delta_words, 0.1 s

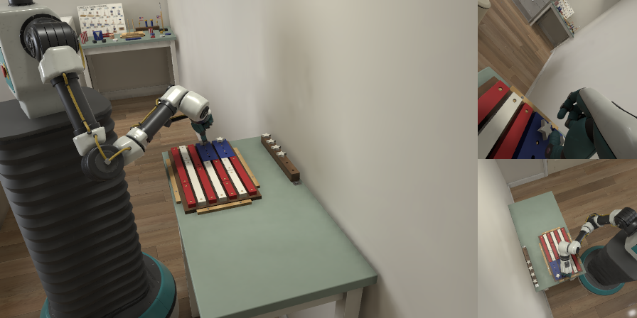R -149 603 1239, 22 95 23, -26 -17 95, 11, tips 18 29 106, 18 66 108, 7 43 74, -10 40 65, -21 39 59. Base. Camera 663, -2 49 87, 100 4 0

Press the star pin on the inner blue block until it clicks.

R up 12 away 1 tipaway 2 tipleft 8 open 1t501500500i500499500m500500500r500500502l500500500 B500500500
